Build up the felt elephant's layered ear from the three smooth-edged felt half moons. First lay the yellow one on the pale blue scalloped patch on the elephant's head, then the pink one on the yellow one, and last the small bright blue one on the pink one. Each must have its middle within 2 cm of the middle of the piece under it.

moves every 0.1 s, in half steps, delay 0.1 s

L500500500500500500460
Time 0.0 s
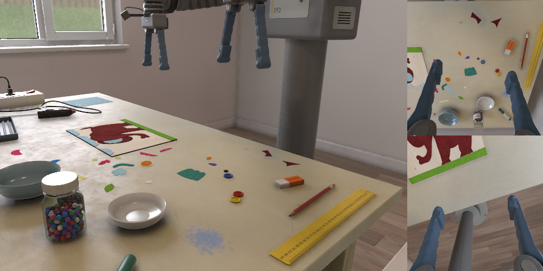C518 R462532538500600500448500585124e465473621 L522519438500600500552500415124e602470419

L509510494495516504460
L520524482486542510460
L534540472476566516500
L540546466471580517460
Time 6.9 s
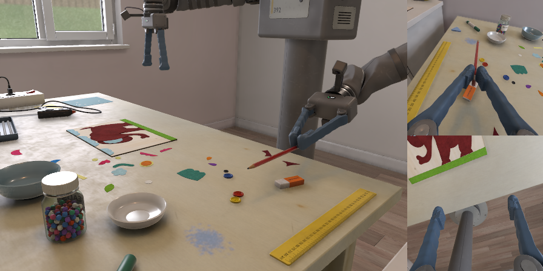C518 R462532538500600500448500585124e465473621 L545555412431536437433501574004e655484428

L366496561504518493500
L365496562504518493500
L368496562504518493500
L368496562504518493500
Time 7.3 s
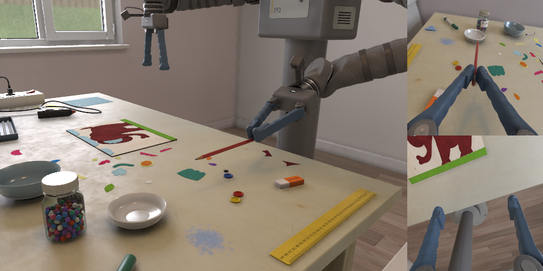C518 R462532538500600500448500585124e465473621 L524554421427540445440501580004e643495427

L368496562504518493500
L368496562504518493500
L368496562504518493500
L368496562504518493500
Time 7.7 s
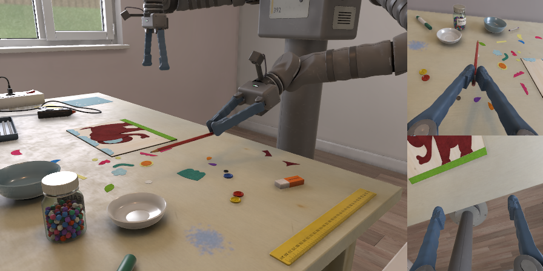C518 R462532538500600500448500585124e465473621 L503554431424544453448502586004e626504428

L368496562505518491500
L368496562505518491500
L368496562504518493500e377498520
L368496562504518493500e378492526
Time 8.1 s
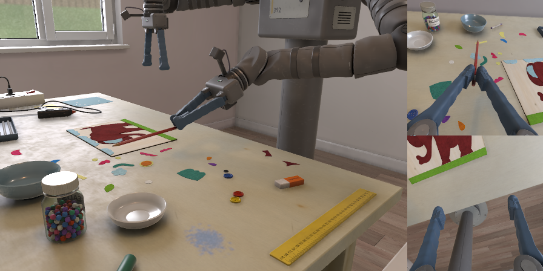C518 R462532538500600500448500585124e465473621 L482553440422549461457502590004e608508431

L369494560504518493500
L370496563504518493500
L371500561504518493500
L371508561504518493500
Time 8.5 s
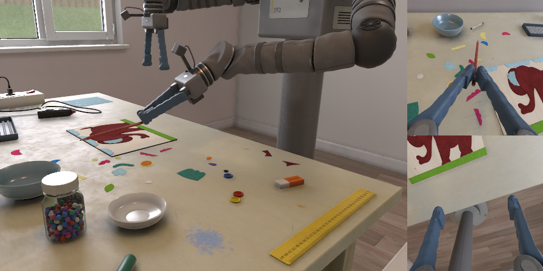C518 R462532538500600500448500585124e465473621 L460553450420552470466501594004e588506435

L372518559504516493500
L374530559504516493500
L389538551
L408540542
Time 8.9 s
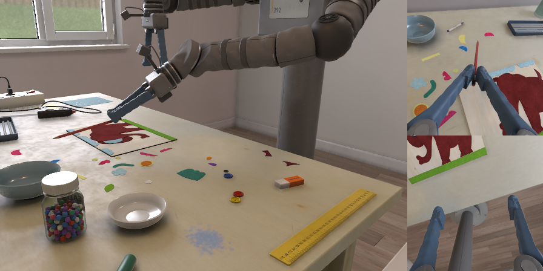C518 R462532538500600500448500585124e465473621 L439555459420556479475500597004e569504445

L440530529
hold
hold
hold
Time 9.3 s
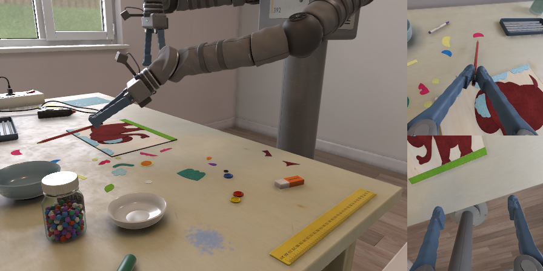C518 R462532538500600500448500585124e465473621 L427560465420557481477500597004e558503455

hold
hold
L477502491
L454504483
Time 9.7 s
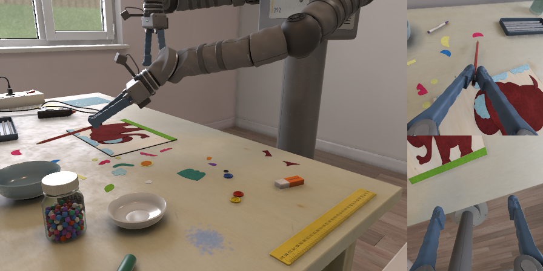C518 R462532538500600500448500585124e465473621 L427561465420557481477500597004e558503455

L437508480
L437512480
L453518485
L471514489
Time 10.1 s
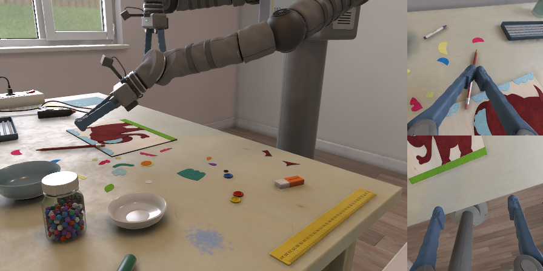C518 R462532538500600500448500585124e465473621 L418562462420557482477500597000e550501462

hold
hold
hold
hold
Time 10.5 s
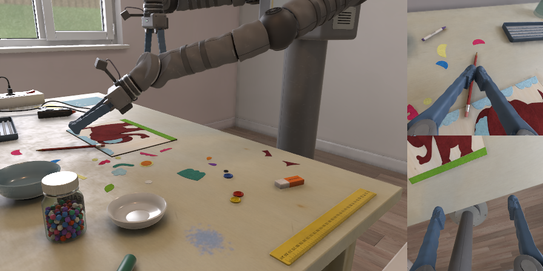C518 R462532538500600500448500585124e465473621 L416564461420557481477500597000e547500467

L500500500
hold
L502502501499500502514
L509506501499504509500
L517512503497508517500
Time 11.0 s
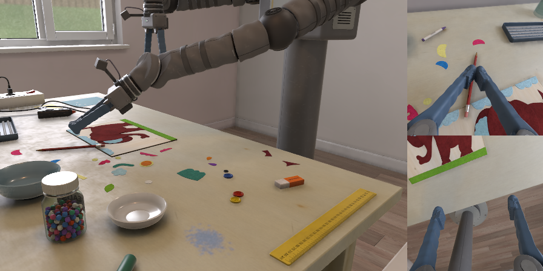C518 R462532538500600500448500585124e465473621 L416564461420557481477500597000e547500467

L523518505496510526500
L526522507494512532500
L526526507495514535500
L526528504495512530500
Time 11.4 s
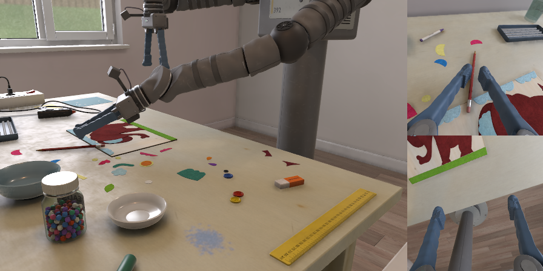C518 R462532538500600500448500585124e465473621 L419566462412545485483500598014e553508464

L524530503496508521500
L519528500
L512524500
L507520500
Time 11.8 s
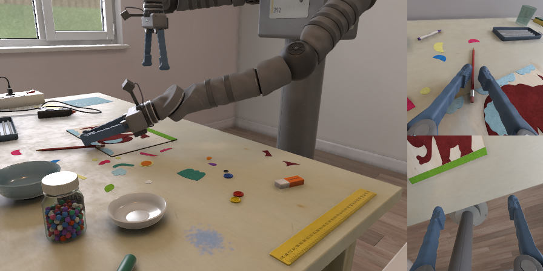C518 R462532538500600500448500585124e465473621 L422571463407535488487500599014e561519467

L504516493
L503510488
L503506488
L501504491
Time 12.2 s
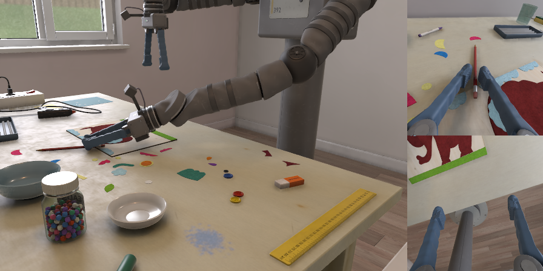C518 R462532538500600500448500585124e465473621 L423573462407534488487500599014e562521469

hold
hold
hold
L501502498
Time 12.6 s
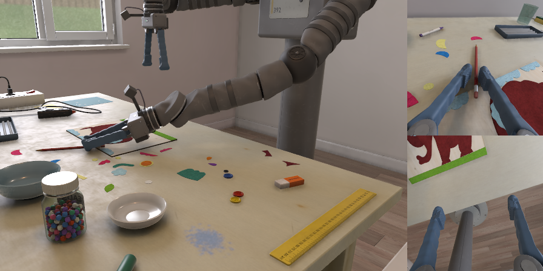C518 R462532538500600500448500585124e465473621 L423574461407534488487499599014e562522470

hold
hold
L500500500500502500493
hold
hold
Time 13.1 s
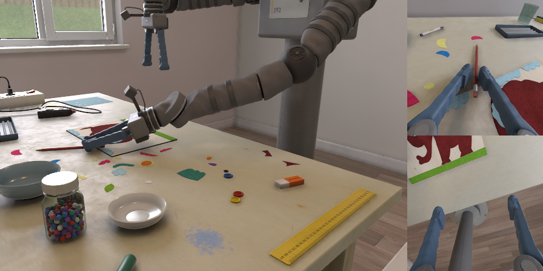C518 R462532538500600500448500585124e465473621 L423574461407534488487500599014e562522470

hold
hold
hold
L500500500500500500497
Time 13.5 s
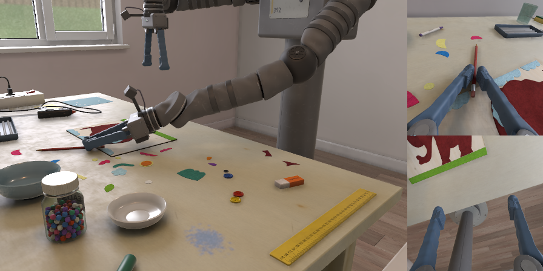C518 R462532538500600500448500585124e465473621 L423574461407534489488500599006e562521469

hold
hold
L485488502501494491500
L470478503503490483500
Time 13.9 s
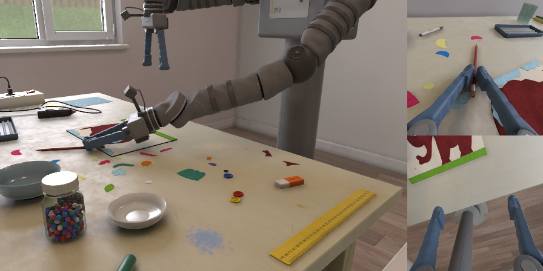C518 R462532538500600500448500585124e465473621 L423574461407534489488500599004e562521469

L457470502504486474500
L452472498503484472500
L453474497503486476500
L454478498502490482500
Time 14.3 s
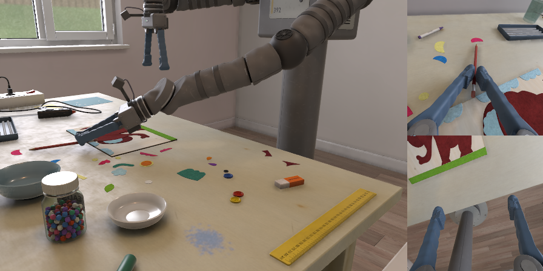C518 R462532538500600500448500585124e465473621 L418570461412544484482499598003e553510469

L466490498
L477500500
L488508500
L494510501
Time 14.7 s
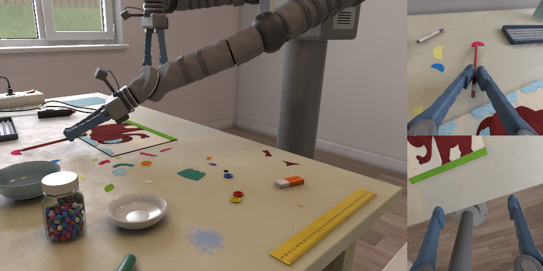C518 R462532538500600500448500585124e465473621 L411568461416550481478500598003e543502477

L503508507501500498500
L513506513
L524504522
L534502528501500498500
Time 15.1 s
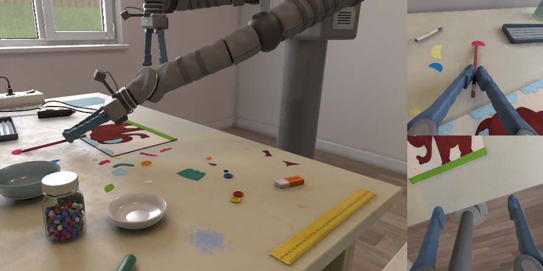C518 R462532538500600500448500585124e465473621 L411569462416551481478500597003e542502479

L544500539502500497500
L553496544500500496500
L558498550
L562498552500500496500
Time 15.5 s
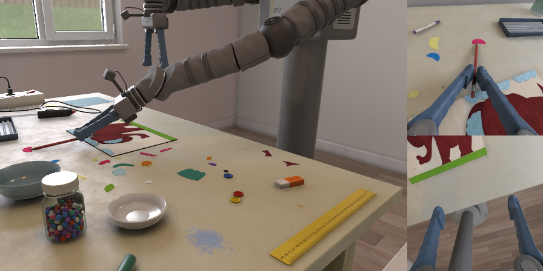C518 R462532538500600500448500585124e465473621 L418570467417553481477500597004e549505469

L561498554
L561500554502500497500
L559500553502500497500
L557502549500500496500
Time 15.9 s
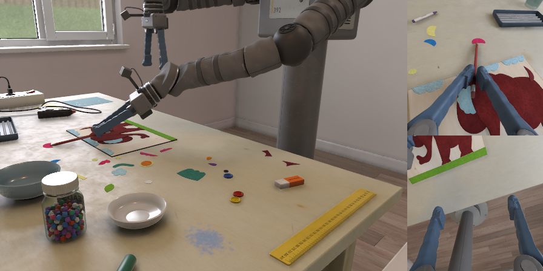C518 R462532538500600500448500585124e465473621 L427569476418554481477500597005e556510462

L549500542500500496500
L541500537
L526492523
L515484509501500498500
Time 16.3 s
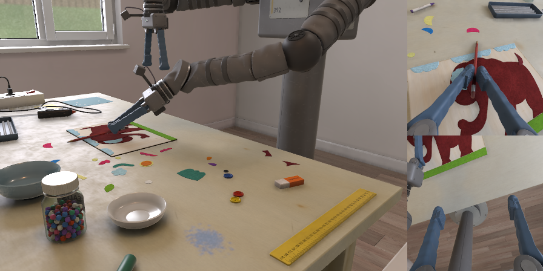C518 R462532538500600500448500585124e465473621 L436570483419556481477500597005e561513460

L511470486
L516460463502498497500
L528464428501496494500
L538476401503492492500
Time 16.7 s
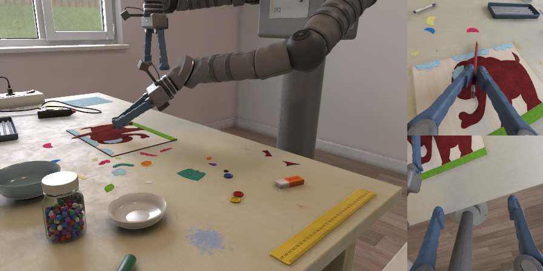C518 R462532538500600500448500585124e465473621 L438566482420557481477500597005e563512457

L546490380503490492500
L549498375503488492500
L546500383503490492500
L539502399501490494500
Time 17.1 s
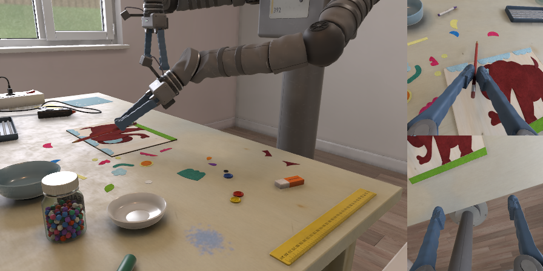C518 R462532538500600500448500585124e465473621 L445563465423560478472500596005e570507446

L525502433
hold
L506500487
hold
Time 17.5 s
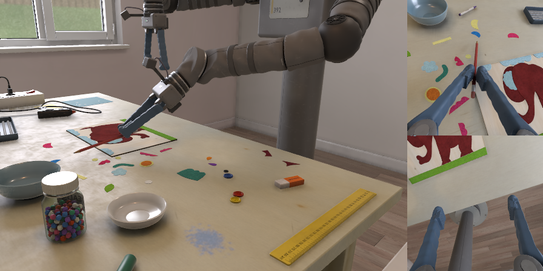C518 R462532538500600500448500585124e465473621 L450563453426562475468500595005e575504441

hold
hold
L477500491
L455500482
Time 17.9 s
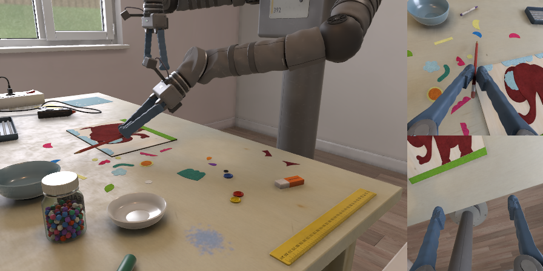C518 R462532538500600500448500585124e465473621 L450563452426562475468500595005e575504441

L439504477
L440510475
L453520481
L469522486
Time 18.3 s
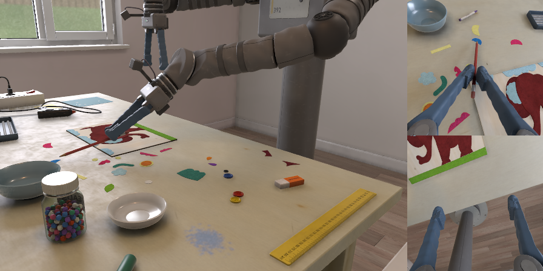C518 R462532538500600500448500585124e465473621 L441564449426563475468500595005e569503444

L484522492
L494516499
L501510506
L509504512
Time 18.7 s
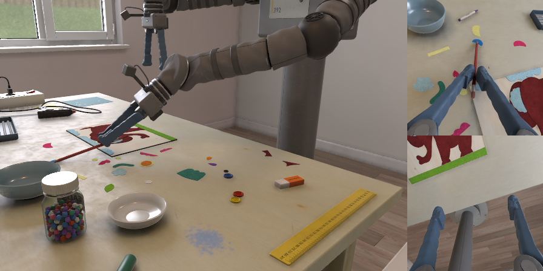C518 R462532538500600500448500585124e465473621 L438567447426562475468500595005e565503447

L516504524
L522502533501500498500
L529500541
L535500550500500496500
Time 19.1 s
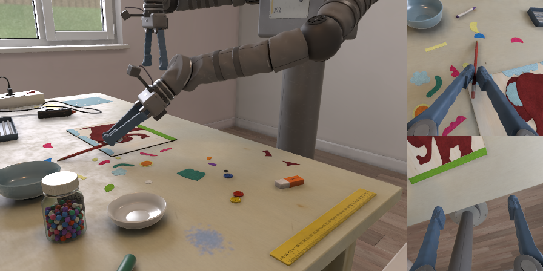C518 R462532538500600500448500585124e465473621 L441568451426562475468500595005e567505447

L540500557
L542500561502500497500
L540500560502500497500
L539502555
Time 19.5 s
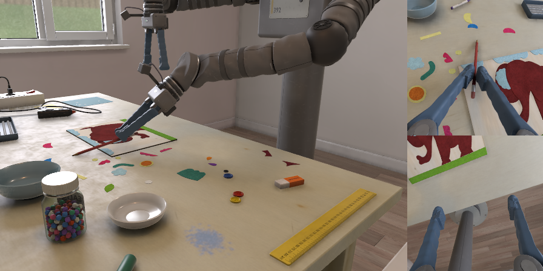C518 R462532538500600500448500585124e465473621 L447568460427564475468500595005e570507446

L533500549
L528500538499500497500
L519494526
L507484511501500498500
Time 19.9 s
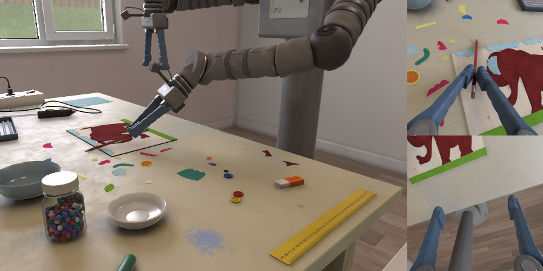C518 R462532538500600500448500585124e465473621 L453568468428565475468500595005e573510446

L490470486
L474462458
L453470424501500498500
L439486401
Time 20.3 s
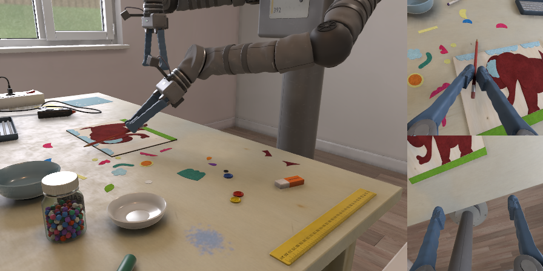C518 R462532538500600500448500585124e465473621 L451564465428565476468500595005e572508445

L436498395501498498500
L441504405
L461504434500498500500
L478502463
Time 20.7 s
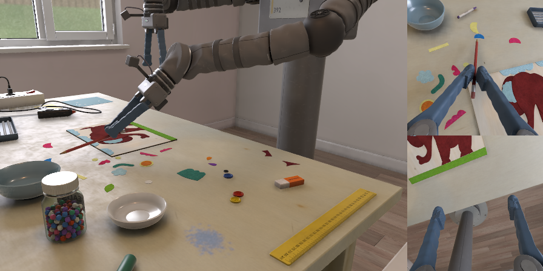C518 R462532538500600500448500585124e465473621 L441563449429566476467500594005e567502445

hold
hold
hold
hold
L485506509500502500500
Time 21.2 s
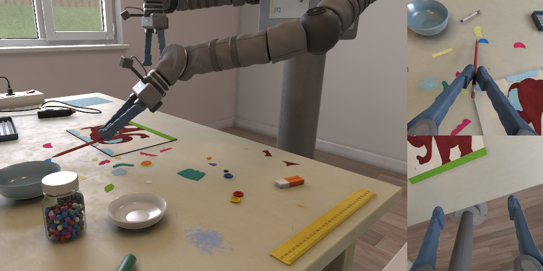C518 R462532538500600500448500585124e465473621 L439563446429566475467500594005e565500446

L468512518499504502500
L467518519
L474522515
L489522507500502500500
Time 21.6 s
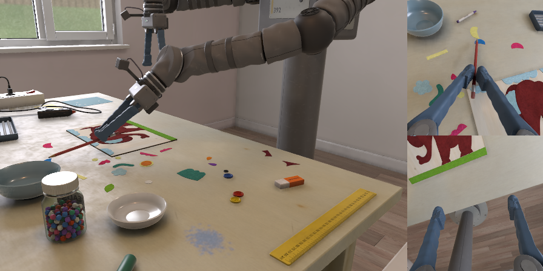C518 R462532538500600500448500585124e465473621 L436565448429566476468500595005e562501449

L493518503
L497510501
hold
hold
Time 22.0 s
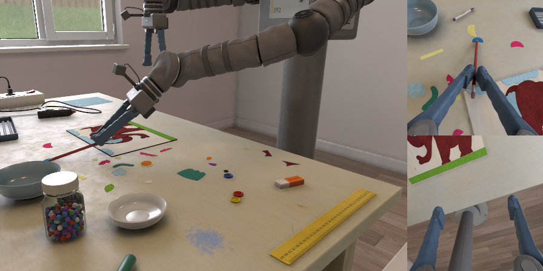C518 R462532538500600500448500585124e465473621 L434567449428566477469500595005e560502451

hold
L506500506
L512500512
L522500521501500498500
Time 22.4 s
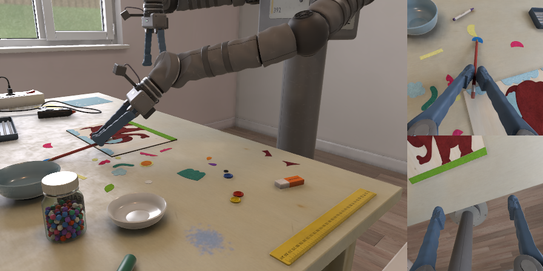C518 R462532538500600500448500585124e465473621 L434568449428565477469500595005e560502451

L529500530500500496500
L537500539
L544502546500500496500
L550502552502500497500
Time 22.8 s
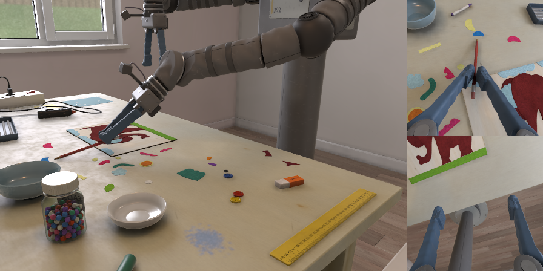C518 R462532538500600500448500585124e465473621 L438567454429566477469500595005e563503449

L552502553502500497500
L550500552502500497500
L548500548
L540500541500500496500
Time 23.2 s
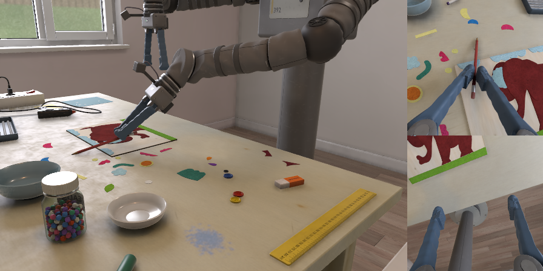C518 R462532538500600500448500585124e465473621 L446568462430568477469500595005e568506447

L531500533
L520500522
hold
L504500505
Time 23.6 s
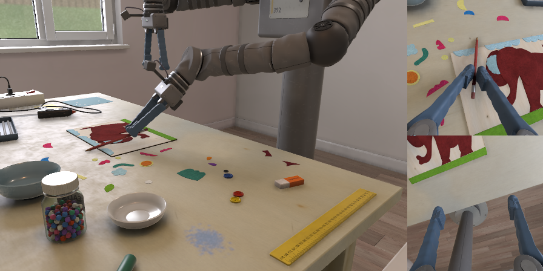C518 R462532538500600500448500585124e465473621 L452568468431569477469500595005e570508446

hold
hold
hold
L489482491
L477468481501500503500
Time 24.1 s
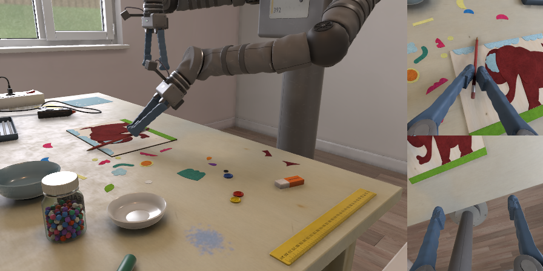C518 R462532538500600500448500585124e465473621 L452568468431569477469500595005e571508446

L453466462499502506500
L435482446497502508500
L419494433497502512500
L417502430497502512500
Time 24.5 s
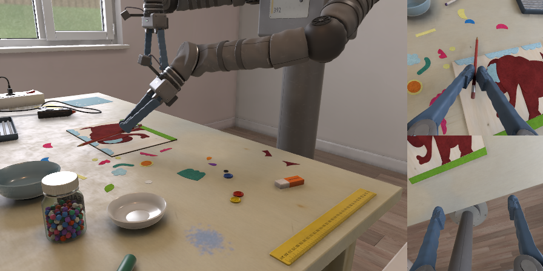C518 R462532538500600500448500585124e465473621 L447564463430568477469500595005e568505446

L426510438
L438516448
L458526465
L478530479
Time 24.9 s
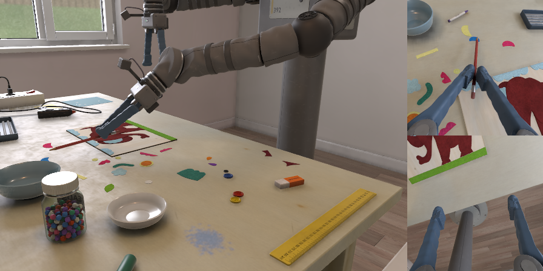C518 R462532538500600500448500585124e465473621 L434565453426564477470500595005e561502451

L489528491
L500522500
L517514518
L539508540
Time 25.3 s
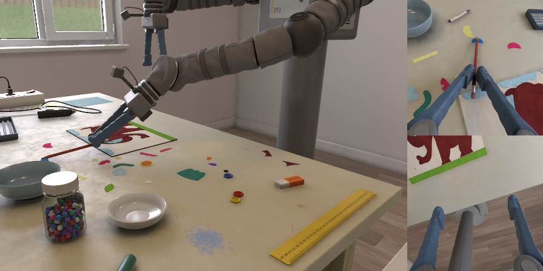C518 R462532538500600500448500585124e465473621 L431569451426563477470500595005e559503454

L560506563
L574504578
L574502581
L567498570
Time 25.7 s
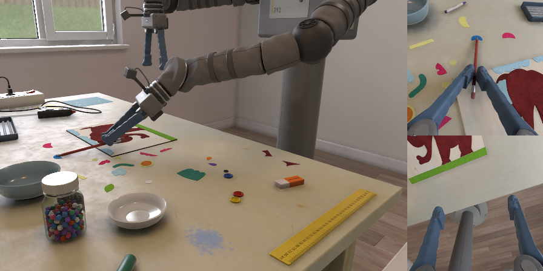C518 R462532538500600500448500585124e465473621 L439570459426563477470500596005e565507451

L546490547
L523482524
L499468490499498497500
L484460462500498496500
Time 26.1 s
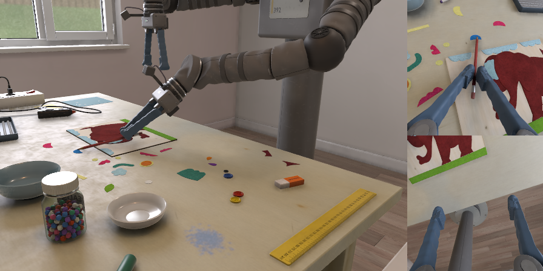C518 R462532538500600500448500585124e465473621 L448569468426563477470500595005e570511449

L467464428503496492500
L457476403504496490500
L452488395504496490500
L456494404504496490500
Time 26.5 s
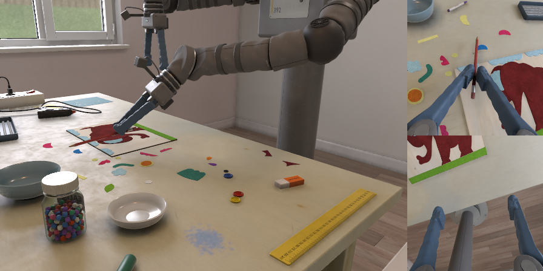C518 R462532538500600500448500585124e465473621 L444564459429566476468500595005e567505447

L471498433
hold
hold
hold
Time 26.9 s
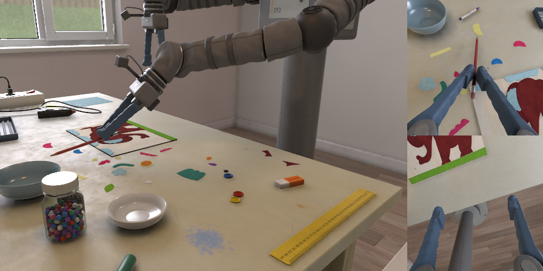C518 R462532538500600500448500585124e465473621 L438563447432569476467500594005e563500447

hold
hold
L484500492499500502500
L465502485500500504500
L445502478497500508500
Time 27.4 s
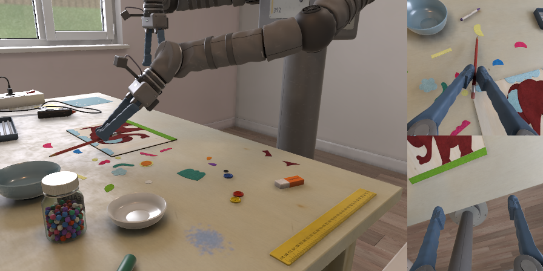C518 R462532538500600500448500585124e465473621 L438563446432569476467500594005e562500448

L438506476496500510500
L444512477496500510500
L455520482
L472526488
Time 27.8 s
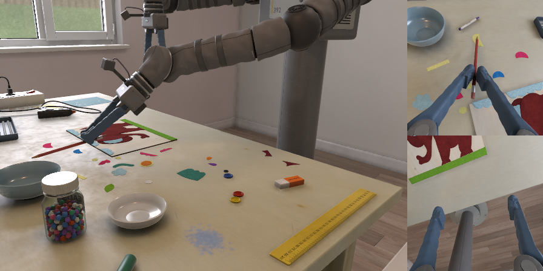C518 R462532538500600500448500585124e465473621 L429564442429566475467500594005e555499454

L485526493
L494524499
L502520501
L521514515
